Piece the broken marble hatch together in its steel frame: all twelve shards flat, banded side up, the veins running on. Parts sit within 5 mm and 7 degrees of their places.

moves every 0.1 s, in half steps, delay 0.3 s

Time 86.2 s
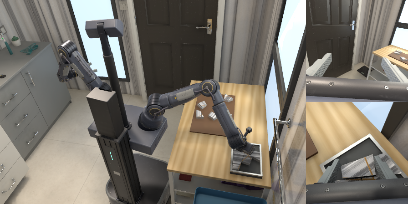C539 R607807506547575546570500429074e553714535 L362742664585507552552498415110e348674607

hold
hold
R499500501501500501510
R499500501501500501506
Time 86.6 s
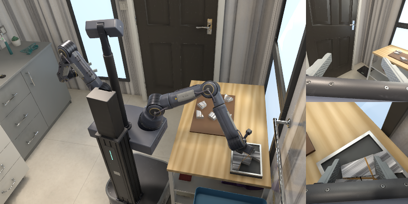C539 R607809506547575546570500429074e553716534 L362742664585507552552498415110e348674607

hold
hold
hold
R499498499
R500490500
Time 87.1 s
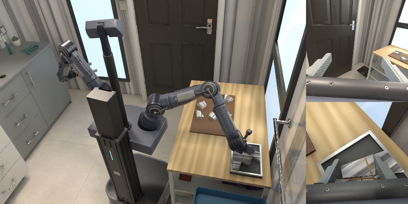C539 R607809506547576546570500429080e553716534 L362742664585507552552498415110e348674607

R499476501
R492462515500492500472
R483456537500480500500
R473462560500470500500
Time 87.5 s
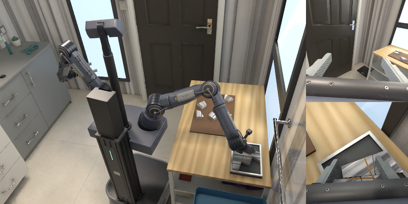C539 R607807506547575546570500429080e553714535 L362742664585507552552498415110e348674607

R467476573500462500500
R464490582499460501500
R462496583499458501500
R462498583499458501500
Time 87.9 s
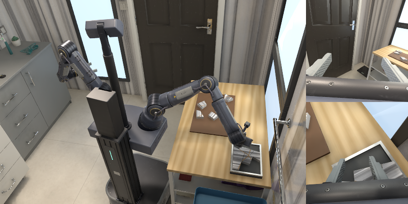C539 R602800516537576554582500443052e550708539 L362742664585507552552498415110e348674607

R462498580500458500500
R464498582500458500500
R462498583499458501500e494488541
R464498582499458501500
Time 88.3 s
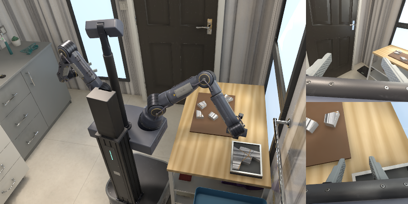C539 R595800533520576561595500469052e548704545 L362742664585507552552498415110e348674607

R461500582499458501500
R462500577499458499500
R461498582499458499500
R464498579500458500500
